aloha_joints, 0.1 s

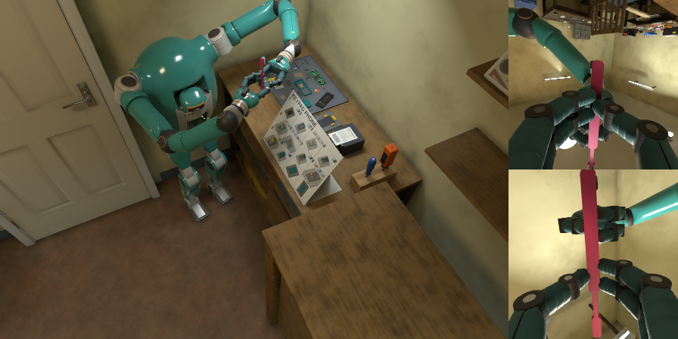R joints 90 21 -20 63 129 -74 -139, 476 120 1332, -35 93 2, -93 -36 1, 7, tips 0 -12 145, 12 12 146, -12 12 146. L joints 112 99 -94 116 24 32 -6, 462 146 1281, 35 -94 -1, 94 35 -1, 0, tips 0 8 145, 12 -5 147, -12 -5 147. Torso joints 475. Base. Camera 1301 -563 2275, -46 35 -82, 64 77 -3
[1.958, 1.719, -1.648, 2.025, 0.418, 0.553, -0.109, 0.00, 0.000, 0.008, 0.145, 0.012, -0.005, 0.147, -0.012, -0.005, 0.147, 1.568, 0.369, -0.347, 1.104, 2.246, -1.294, -2.426, 0.05, 0.000, -0.012, 0.145, 0.012, 0.012, 0.146, -0.012, 0.012, 0.146, 0.475, 0.000, 0.000, 0.000]

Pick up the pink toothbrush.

[1.958, 1.720, -1.648, 2.025, 0.419, 0.552, -0.110, 0.00, 0.000, 0.003, 0.142, 0.012, -0.001, 0.145, -0.012, -0.001, 0.145, 1.568, 0.369, -0.347, 1.105, 2.246, -1.294, -2.426, 0.00, 0.000, 0.013, 0.130, 0.012, -0.008, 0.136, -0.012, -0.007, 0.137, 0.475, 0.000, 0.000, 0.000]
